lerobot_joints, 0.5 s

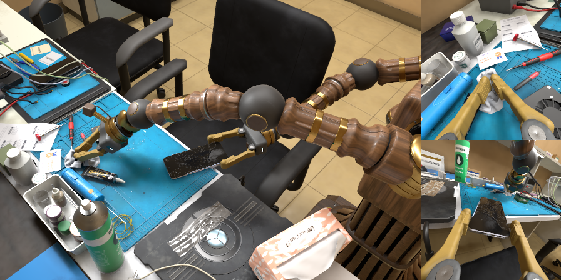R joints 66 -16 86 68 155 -20 -86, 443 361 17, 40 91 -9, 91 -41 0, 76. L joints 108 25 -6 43 115 24 78, 681 627 32, 50 64 -58, 79 -62 0, 2. Torso joints 189. Camera 26 848 783, 45 -49 -75, -72 -69 2
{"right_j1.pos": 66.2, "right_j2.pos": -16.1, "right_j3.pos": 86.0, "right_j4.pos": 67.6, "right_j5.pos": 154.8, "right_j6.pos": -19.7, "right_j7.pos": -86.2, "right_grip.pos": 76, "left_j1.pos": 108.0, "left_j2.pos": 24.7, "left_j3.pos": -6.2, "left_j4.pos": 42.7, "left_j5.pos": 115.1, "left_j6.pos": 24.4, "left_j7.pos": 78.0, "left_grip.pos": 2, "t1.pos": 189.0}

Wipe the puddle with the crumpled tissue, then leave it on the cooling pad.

{"right_j1.pos": 66.2, "right_j2.pos": -16.2, "right_j3.pos": 86.0, "right_j4.pos": 67.5, "right_j5.pos": 154.8, "right_j6.pos": -19.6, "right_j7.pos": -86.2, "right_grip.pos": 74, "left_j1.pos": 117.3, "left_j2.pos": 25.6, "left_j3.pos": -2.3, "left_j4.pos": 48.1, "left_j5.pos": 117.7, "left_j6.pos": 33.0, "left_j7.pos": 71.3, "left_grip.pos": 5, "t1.pos": 189.1}
